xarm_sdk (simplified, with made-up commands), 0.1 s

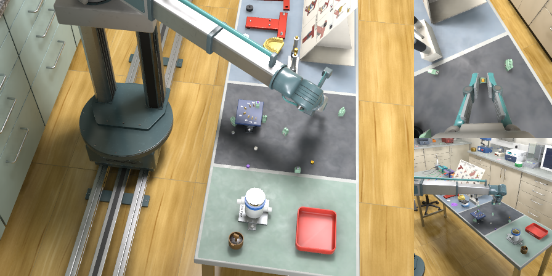R 375 807 909, -56 24 -80, 40 92 0, 17. Base. Camera 1635 642 2367, -59 -10 -80, -15 99 -1
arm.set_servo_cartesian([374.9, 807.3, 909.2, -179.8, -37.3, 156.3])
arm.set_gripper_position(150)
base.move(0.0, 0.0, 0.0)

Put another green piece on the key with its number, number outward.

arm.set_servo_cartesian([380.7, 763.9, 933.2, -179.5, -34.8, 145.1])
arm.set_gripper_position(141)
base.move(0.0, 0.1, 0.0)
